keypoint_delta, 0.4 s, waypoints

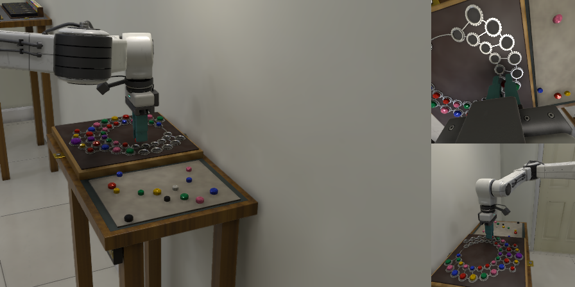R -172 540 1275, 0 100 0, 40 0 -92, 12. Base. Camera 600, 1 40 92, 100 -4 0

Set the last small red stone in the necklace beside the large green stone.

R493508505504501491496501511 B500500500
